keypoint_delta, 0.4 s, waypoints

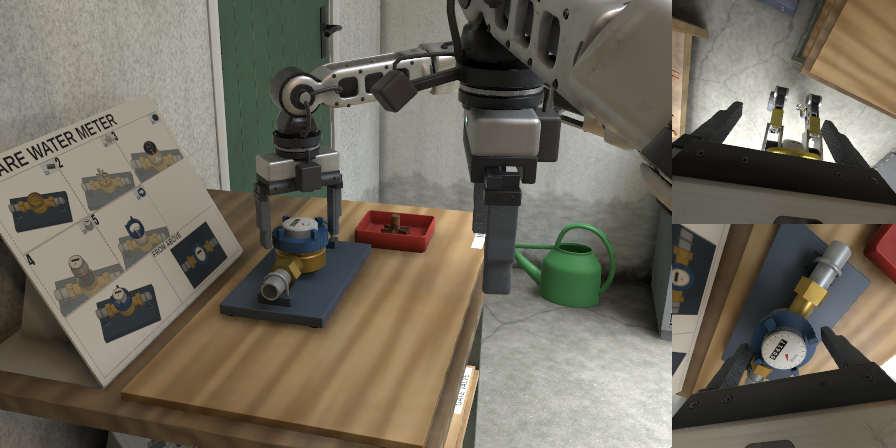R -58 431 1052, 0 100 0, 89 0 46, 98. L 124 254 585, 0 100 0, 10 0 99, 110. Base. Camera 526, 0 37 93, 100 1 0

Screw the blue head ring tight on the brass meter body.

R500500499537500517463500485 L500500500 B500500500
